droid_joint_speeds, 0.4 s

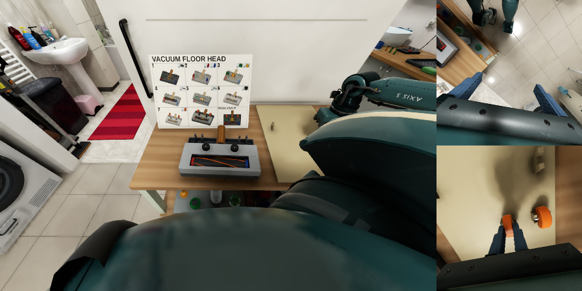R joints 79 120 -92 108 -89 77 22, 196 -593 903, 0 -1 -100, -57 -82 1, 17. L joints 139 48 -108 110 -53 98 -121, 364 203 1162, 0 0 -100, 0 100 0, 110. Torso joints 376. Base. Head -34 49. Camera 94 -44 1302, 55 -37 -75, -57 -82 0

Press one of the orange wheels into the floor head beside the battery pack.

[0.04, 0.00, 0.42, 0.10, 0.12, 0.43, 0.12, 0.92, 0.00, 0.00, 0.00, 0.00, 0.00, 0.00, 0.00, 0.00, 0.001, 0.000, 0.000, 0.000, 0.00, 0.00]
